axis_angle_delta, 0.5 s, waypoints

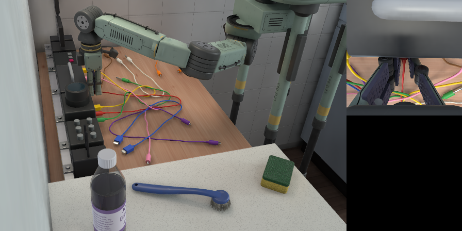R 777 15 57, -1 0 -100, 1 -100 0, 12. Base. Camera 930 1130 714, -31 -77 -56, -94 33 7

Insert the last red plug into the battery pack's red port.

position: -0.6 -0.5 0.9; rotation: -0.01 -1.00 -0.01 0.5; gripper: 4.7
base: 0.0 0.0 0.0
